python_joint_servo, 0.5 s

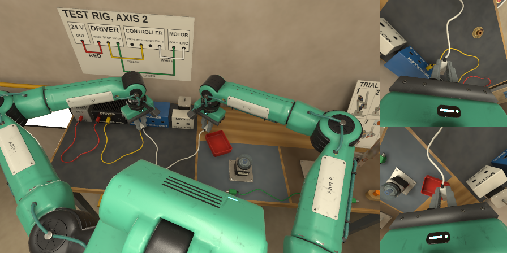R joints 104 13 -102 88 -76 82 -84, 588 21 137, 0 0 -100, 41 91 0, 15. L joints 104 56 -100 114 -82 89 -68, 524 274 139, 0 1 -100, -82 57 1, 15. Torso joints 562. Base. Camera 12 -21 863, 61 12 -79, 24 -97 4
right.servo_j([1.814, 0.232, -1.776, 1.534, -1.329, 1.438, -1.461])
right.gripper.move(0.015)
left.servo_j([1.818, 0.982, -1.746, 1.992, -1.437, 1.550, -1.179])
left.gripper.move(0.015)
torso.move(0.562)
base.move(0.000, 0.000, 0.000)

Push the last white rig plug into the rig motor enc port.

right.servo_j([1.744, 0.107, -1.780, 1.490, -1.384, 1.397, -1.844])
right.gripper.move(0.000)
left.servo_j([1.754, 0.978, -1.760, 2.005, -1.499, 1.499, -1.762])
left.gripper.move(0.000)
torso.move(0.561)
